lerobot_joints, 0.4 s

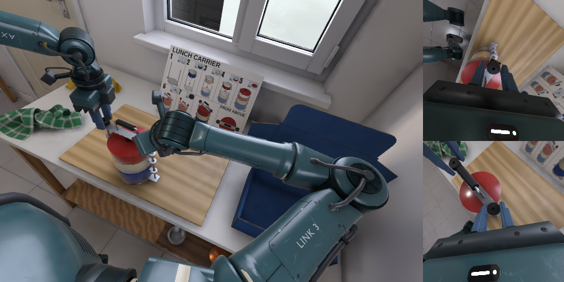R joints 100 49 -94 132 -110 58 46, 413 -55 962, 45 47 -76, 72 -69 0, 27. L joints 129 22 -126 98 -55 69 151, 452 95 962, 1 0 -100, 100 4 1, 33. Torso joints 314. Base. Camera 74 -215 1387, 67 -1 -74, 15 -98 14
{"right_j1.pos": 100.0, "right_j2.pos": 48.5, "right_j3.pos": -93.5, "right_j4.pos": 132.3, "right_j5.pos": -109.9, "right_j6.pos": 57.7, "right_j7.pos": 45.8, "right_grip.pos": 24, "left_j1.pos": 128.6, "left_j2.pos": 21.8, "left_j3.pos": -125.9, "left_j4.pos": 98.1, "left_j5.pos": -55.4, "left_j6.pos": 69.3, "left_j7.pos": 150.6, "left_grip.pos": 30, "t1.pos": 314.2, "forward.pos": 0.0, "left.pos": 0.0, "turn_left.pos": 0.0}

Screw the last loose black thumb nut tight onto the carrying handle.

{"right_j1.pos": 100.0, "right_j2.pos": 48.5, "right_j3.pos": -93.5, "right_j4.pos": 132.4, "right_j5.pos": -110.0, "right_j6.pos": 57.8, "right_j7.pos": 46.0, "right_grip.pos": 22, "left_j1.pos": 125.2, "left_j2.pos": 24.0, "left_j3.pos": -121.2, "left_j4.pos": 98.0, "left_j5.pos": -59.2, "left_j6.pos": 72.5, "left_j7.pos": 125.3, "left_grip.pos": 19, "t1.pos": 314.2, "forward.pos": 0.0, "left.pos": 0.0, "turn_left.pos": 0.0}
